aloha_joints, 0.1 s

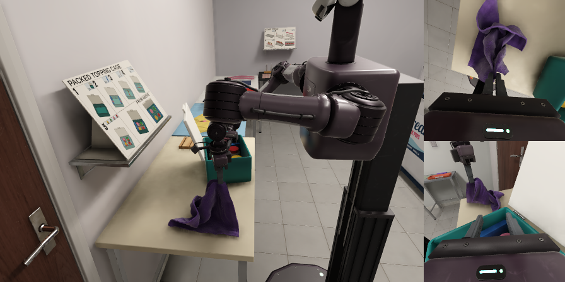R joints 75 77 -120 89 6 56 -126, 460 -277 170, 25 92 -31, 97 -26 0, 52. L joints 101 10 -112 97 -70 9 12, 426 2 183, -2 3 -100, 26 -96 -3, 5. Torso joints 818. Base. Camera 309 811 736, 15 -89 -43, -99 -15 -5
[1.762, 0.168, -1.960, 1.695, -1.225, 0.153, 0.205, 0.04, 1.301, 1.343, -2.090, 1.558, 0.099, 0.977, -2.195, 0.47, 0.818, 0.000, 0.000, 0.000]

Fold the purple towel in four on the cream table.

[1.893, 0.237, -1.965, 1.743, -1.223, 0.260, 0.179, 0.00, 1.299, 1.343, -2.090, 1.556, 0.101, 0.978, -2.194, 0.47, 0.818, 0.000, 0.000, 0.000]
